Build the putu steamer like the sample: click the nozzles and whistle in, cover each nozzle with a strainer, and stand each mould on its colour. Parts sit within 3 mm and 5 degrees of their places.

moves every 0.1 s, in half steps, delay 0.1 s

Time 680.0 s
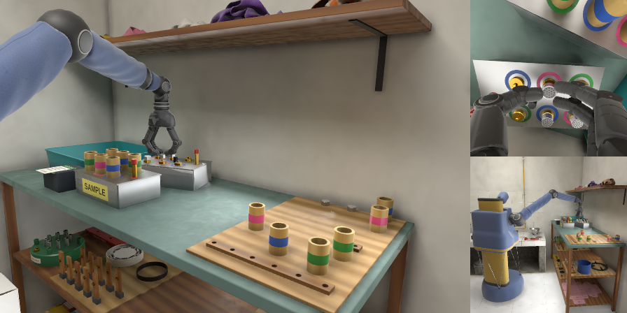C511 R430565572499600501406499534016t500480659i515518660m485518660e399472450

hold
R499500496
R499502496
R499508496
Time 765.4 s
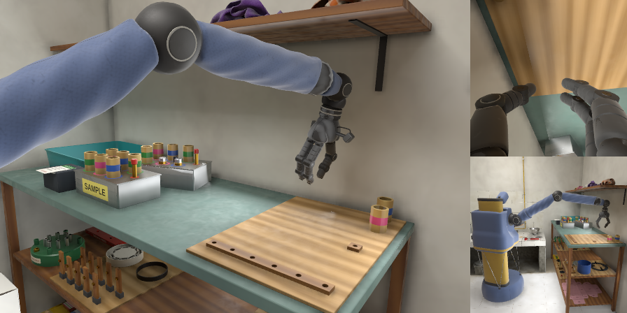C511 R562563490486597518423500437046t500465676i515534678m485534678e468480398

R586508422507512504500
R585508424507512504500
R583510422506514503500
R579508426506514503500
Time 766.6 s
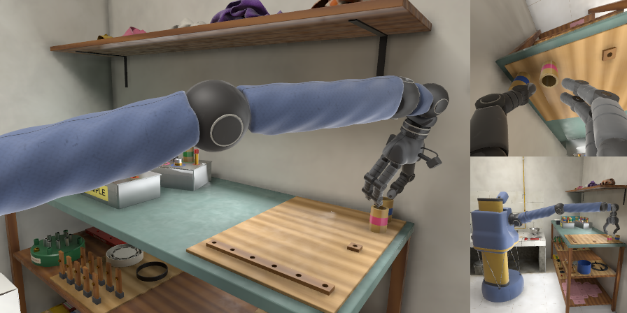C511 R599568459484594530413500451046t500465676i515534678m485534678e489511387

R493548504
R494548500
R493530496
R493512496
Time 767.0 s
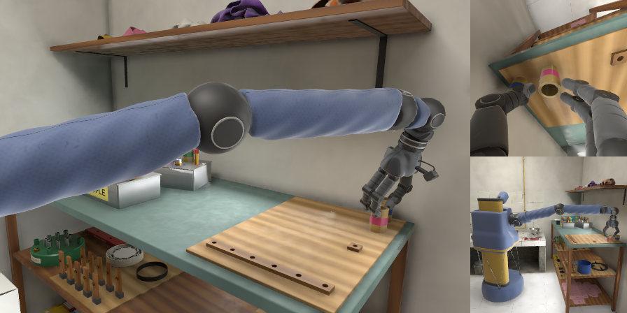C511 R599577460484594530413500451046t500465676i515534678m485534678e489512386

hold
hold
Rt500504500i500496500m500496500
R497500497m500495500
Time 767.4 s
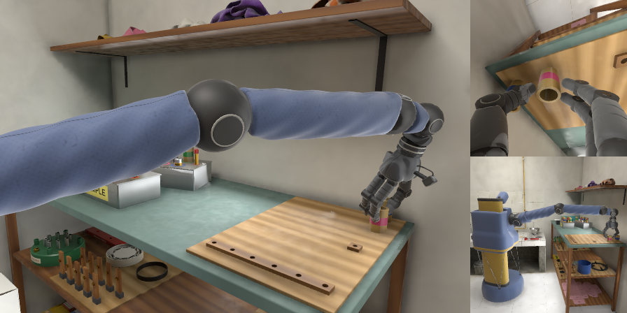C511 R598579460484594530413500451046t500465676i515534678m485534678e489511385

Rt500504500i500495500m500495500
R494498497t500504500i500496500m500495500
Rt500504500i500496500m500495500
Rt500499500i500495500m500500499
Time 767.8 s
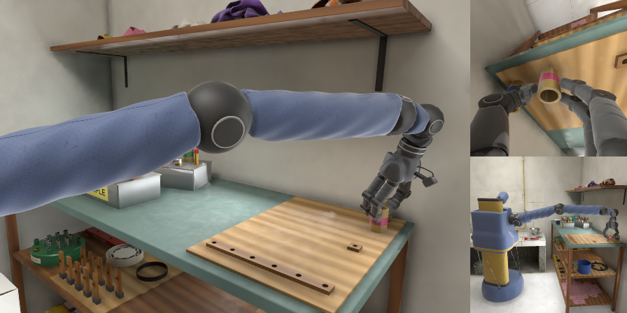C511 R599579460484594530413500451037t500469677i515529678m485529678e489512385

Rt500502499i500499499m500498499
Rt500507498i500496499m500495498
Rt500512497i500495498m500492498
Rt500509498i500495499m500494499
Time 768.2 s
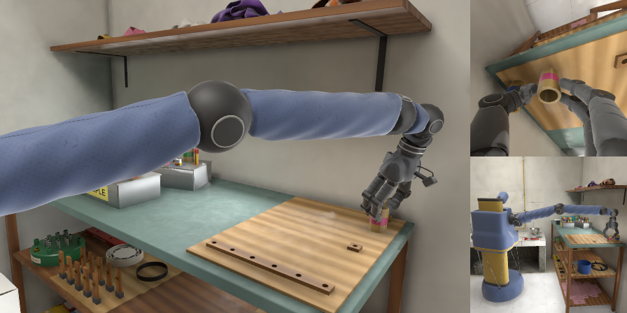C511 R599579460484594530413500451035t500470676i515528678m485528678e489512385

Rm500493499
Ri500494499
hold
hold
hold
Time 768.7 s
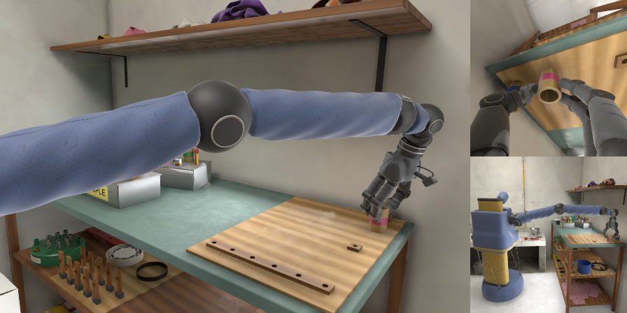C511 R599579460484594530413500451034t500471676i515528678m485528678e489512385

hold
R494490497
R492480500
R471470514500496500500
R447466529500490500500
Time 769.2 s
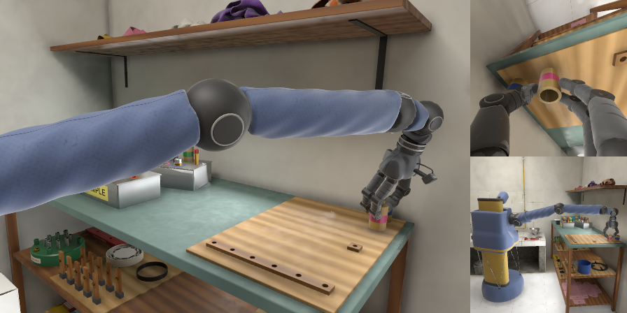C511 R598577461484594530413500451034t500471676i515527678m485528678e489511385

R423468544500484500500
R409474555500480500500t500509498i500493498m500492498
R403482561500478500500t500510497i500492498m500491498
R404484562501478501500t500511496i500492497m500491497
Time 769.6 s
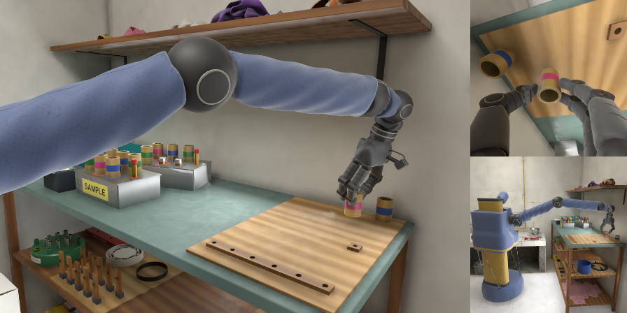C511 R582571471481594527419501441034t500471676i515527678m485528678e483495385

R404482562501478501500t500512496i500491497m500490497
R404482562501476501500
R404480559501476501500
R406480561501478501500
